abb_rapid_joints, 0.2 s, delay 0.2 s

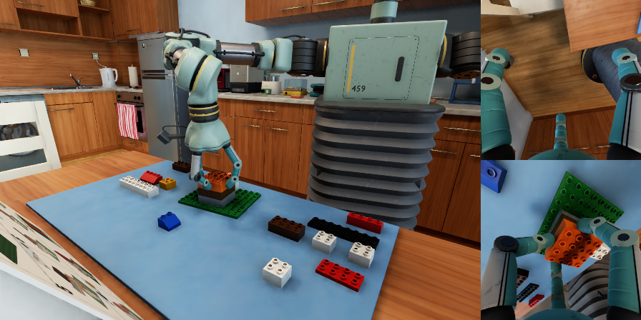R joints 96 59 -107 103 -114 99 22, 443 -344 818, -14 2 -99, -98 16 14, 47, tips 0 -18 141, 39 10 145, -36 11 145. L joints 112 50 -96 95 -118 124 -87, 497 301 1009, 0 0 -100, 0 -100 0, 142, tips 0 82 147, 71 -41 147, -71 -41 147. Torso joints 276. Base. Camera 945 -98 1050, -90 -32 -31, -34 94 0
T_ROB_R: MoveAbsJ [95.7,58.6,-106.9,102.9,-114.2,99.3,21.7], vmax, fine, tool0;
T_ROB_R: g_MoveTo 47.5;
T_ROB_R: Set_thumb [0.0,-17.9,140.7];
T_ROB_R: Set_index [38.7,9.8,144.9];
T_ROB_R: Set_middle [-35.7,10.9,144.6];
T_ROB_L: MoveAbsJ [111.8,49.7,-95.9,94.8,-118.0,123.5,-87.3], vmax, fine, tool0;
T_ROB_L: g_MoveTo 142.1;
T_ROB_L: Set_thumb [0.0,82.0,146.6];
T_ROB_L: Set_index [71.1,-41.1,146.5];
T_ROB_L: Set_middle [-71.1,-41.0,146.5];
Set_torso [276.2];
Set_base [0.0,0.0,0.0];

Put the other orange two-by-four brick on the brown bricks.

T_ROB_R: MoveAbsJ [95.8,58.9,-107.0,103.3,-114.3,99.1,22.0], vmax, fine, tool0;
T_ROB_R: g_MoveTo 58.7;
T_ROB_R: Set_thumb [0.0,-31.2,142.6];
T_ROB_R: Set_index [46.7,17.0,145.3];
T_ROB_R: Set_middle [-42.8,18.0,145.0];
T_ROB_L: MoveAbsJ [111.9,49.9,-95.8,95.2,-118.0,123.6,-87.1], vmax, fine, tool0;
